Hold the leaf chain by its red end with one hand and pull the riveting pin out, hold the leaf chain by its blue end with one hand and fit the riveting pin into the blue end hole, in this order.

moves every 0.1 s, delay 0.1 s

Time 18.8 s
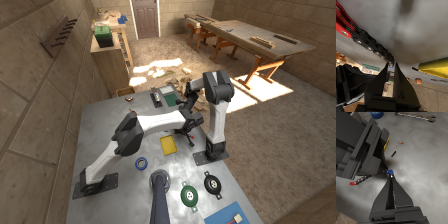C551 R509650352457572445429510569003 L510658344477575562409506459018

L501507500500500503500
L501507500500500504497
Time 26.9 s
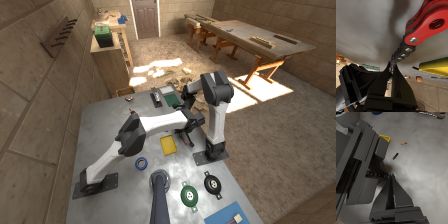C551 R506654348461575446427511568003 L510659344474574562409502459011

R496497499 L500521492
R495496498500500502500 L502520492495500500500
R494494496499501503500 L504520495495500499500
R493494496498501503500 L506520497496499498500
R492493495 L509519496496500497500
hold
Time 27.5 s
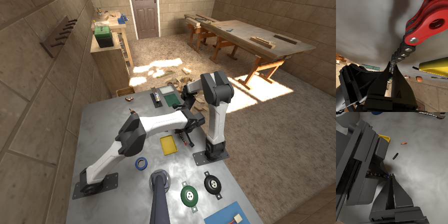C551 R506654348461575446428511568003 L510659344474574562409502459011

R492493495
hold
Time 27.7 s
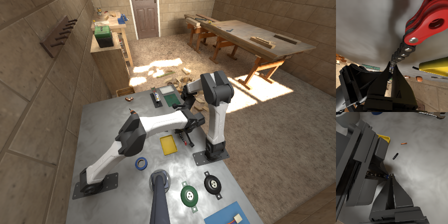C551 R506654348461575446428511568003 L510659344474574562409502459011

hold
hold
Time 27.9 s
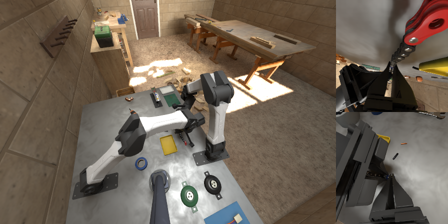C551 R506654348462575446428511568003 L510659344474574562409502459011

R495499498499500502500 L507520496
R498505501501499500500 L506520496496500498500
R501512504504498498500 L505521494
R503517506506498497500 L503521495495500499500
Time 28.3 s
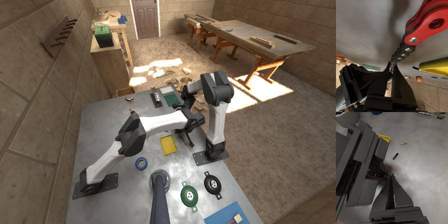C551 R506654348462575446427511568003 L510659344474574562409502459011

R505521509507497496500 L502522494
R507523510508497495500 L502522492494500500500
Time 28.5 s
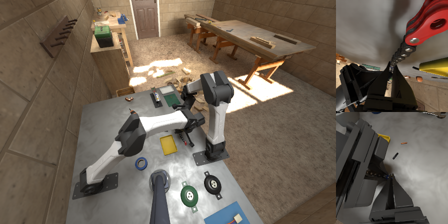C551 R507655348462576447427511568003 L510659345474574562409502459011

R507524510 L499522493494500501500
R507524510508496495500 L499522490493500502500
hold
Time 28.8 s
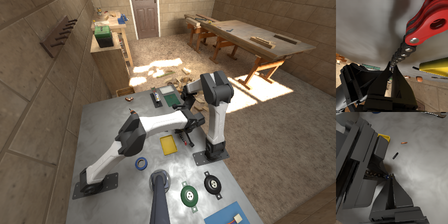C551 R507655348462576448427511568003 L510659344474574562409502459011

hold
R510529514509496494500
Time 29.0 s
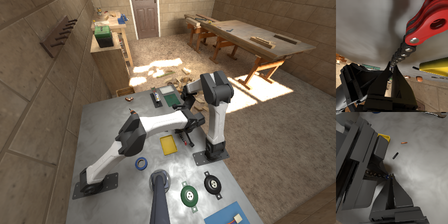C551 R507655348462576447427511568003 L510659344474574562409502459011

R512536517510494493500
R514544521514493490500
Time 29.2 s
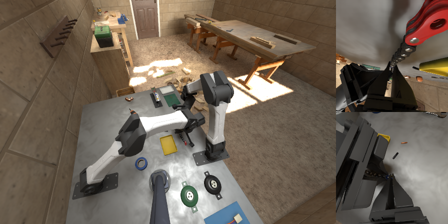C551 R507655348462576447427511568003 L510659344474574562409502459011

R517552525518493488500
R520554526521493488500
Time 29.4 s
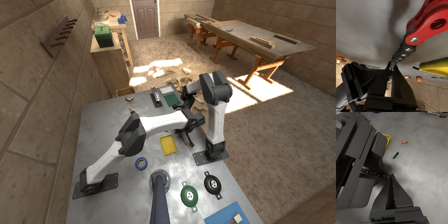C551 R507656348463576446426511567003 L510659344474574562409502459011

R522557527524492488500
R522558528522492488500
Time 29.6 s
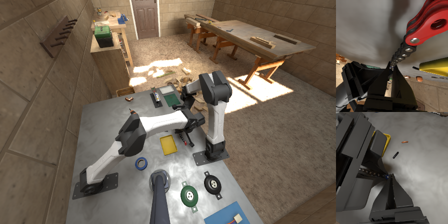C551 R507657349463576447426511566003 L510659344474574562409502459011

R521559530519492488500
R520559531518492486500
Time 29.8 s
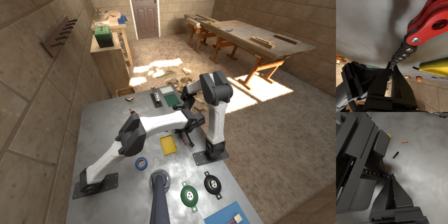C551 R507657348462576448426509567003 L510659344474574562409502459011

R520559532520493483500
R520557531523493482500
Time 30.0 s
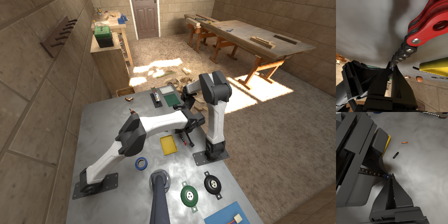C551 R507657349462574445426511566003 L510659344474574562409502459011

R521556530526493482500
R522557531525493483500
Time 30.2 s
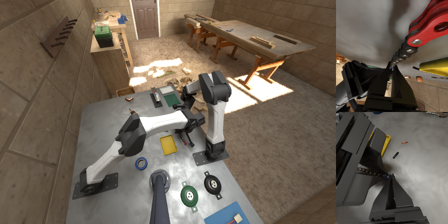C551 R507657348463575445426512566003 L510659344474574562409502459011

R520554529521493487500
R512533517512495492500
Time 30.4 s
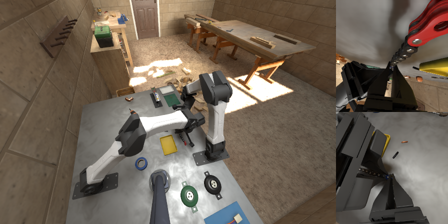C551 R507657348463576447427511567003 L510659344474574562409502459011

R504511506503498498500
R503507504502499499500
R503508505
R503509505
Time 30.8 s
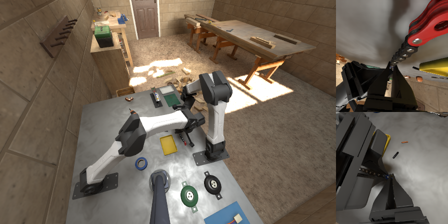C551 R507656348462575446427511567003 L510659344474574562409502459011

hold
hold
R500500501500500500500 L498519492494500502500
R497492498498501502500 L498516493495500502500
R497491498497502502500 L498516493
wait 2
R500499501500500500500 L498515494496500503515
R503506504503499499500 L497513496497500503500
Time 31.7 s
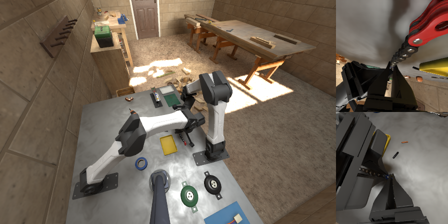C551 R507656348462574445427511567003 L510659344474574562409502459011

R503508504 L496511497
L497507496497501502500
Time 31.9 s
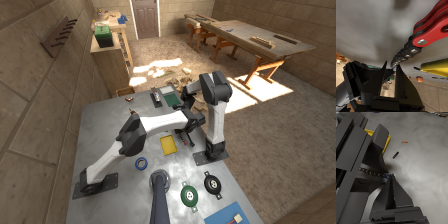C551 R507656348462575446427511567003 L511659345474574562409503459026

L501500495495504496500
R503507504503499498500 L505492493494509490500
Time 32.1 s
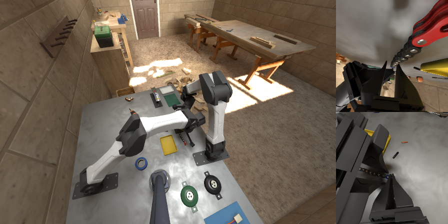C551 R507656348462575446426511567003 L511658345475574562408502460026

L513491487491513485500
L521490481490516482500
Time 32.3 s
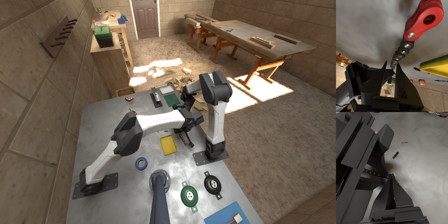C551 R507656348462575446426511567003 L512658344484578560406507466026

L527490480490517480500
L529489480490517480500
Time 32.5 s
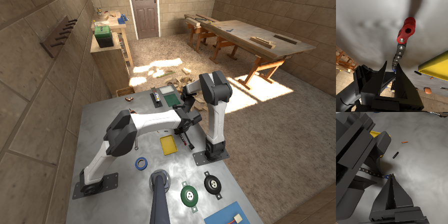C551 R507656348462575446426511567003 L516658340499584555404515475026

L530490481491516480500
L530492481491515482500
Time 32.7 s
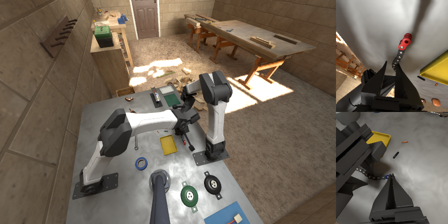C551 R507656348462575445426511567003 L521657336515586548405525484026

L526501482492513486500
L523507485493510489500
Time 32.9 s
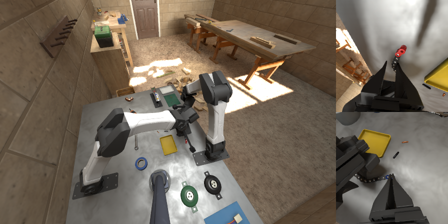C551 R507656348462575445426511567003 L526657332528587541407535491026

L521504488495508492500
R502508505503499499500 L522500489496507492500
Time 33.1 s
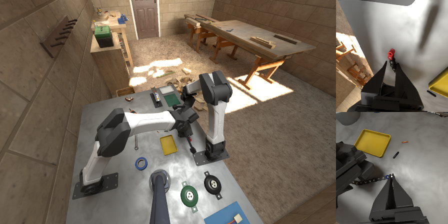C551 R507656348462575445426511567003 L530657330536586536409540495026

L515502492498505496500
hold
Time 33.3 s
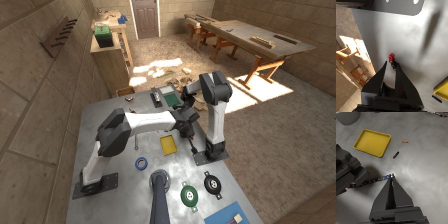C551 R507656348462575445426511567003 L533656329541585533410544497026

hold
hold
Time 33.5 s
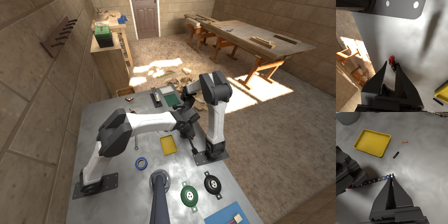C551 R507656348462575445426511567003 L533656328541585533410544497026

R502506503502500499511 L495493500499501500500
R501504502501500499500 L485484501499500500504
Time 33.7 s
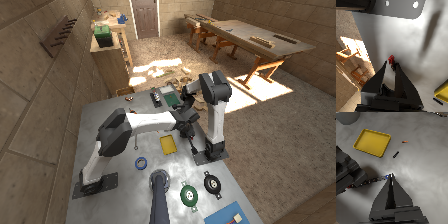C551 R507656348462575445426511567003 L533656328541585533410544497026

R502501503501500500500 L480476498
R503498506501500500508 L478470498502501499500
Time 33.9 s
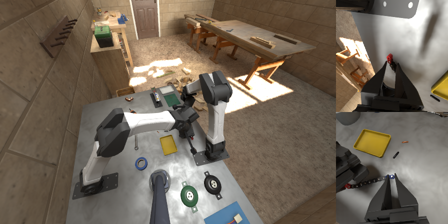C551 R507656348462575445426511567014 L530654328540586532410543497030

R506492509500500500500 L478470498509506500500
R511487512500502500508 L477473497515512501500
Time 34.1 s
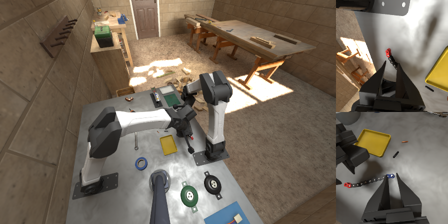C551 R507655349462575446426511567022 L526649328541585533410544499030

R519481513500510499500 L473478498519515502500
R525475513501518498500 L472481498520515502500
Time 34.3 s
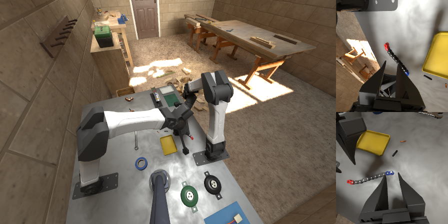C551 R510652351460574446428511569030 L522644327543582538410542512030

R527472513502522498500 L471482500519514503500
R526474512502521498500 L473482502516512502500
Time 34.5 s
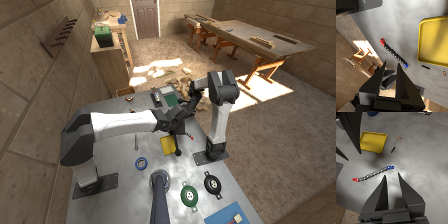C551 R513649353456575451435512575030 L517642327545578543411539523030

R520483510500513499500 L479485499510508501500
R514491508499505499500 L484490497503504501500
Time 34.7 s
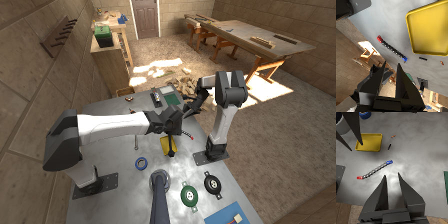C551 R520643357450577461449511585030 L511639327548574548413533536030

R509495505 L490495499
R504498503 L494497500
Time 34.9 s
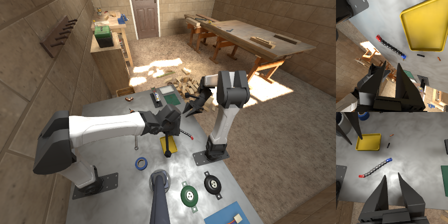C551 R522642358449577461451512586030 L509637327548573548413532538030

hold
hold
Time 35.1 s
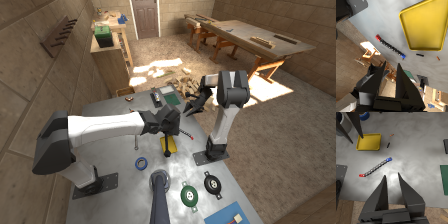C551 R522642358449577461451512586030 L509637327548573548413532538030

hold
hold
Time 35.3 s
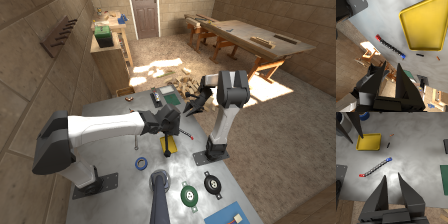C551 R522642358449577461451512586030 L509637327548574548413532538030

hold
hold
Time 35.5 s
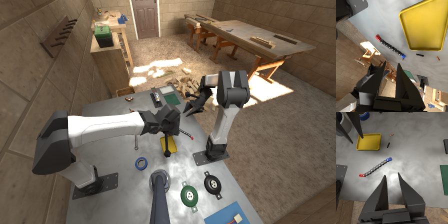C551 R522642358449577461451512586030 L509637327548574548413532538030

hold
hold
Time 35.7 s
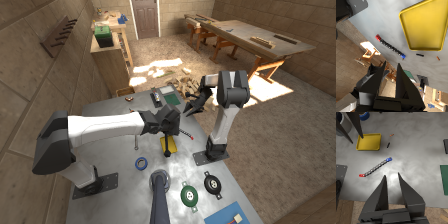C551 R522642358449577461451512586030 L509637327548574548413532538030

done
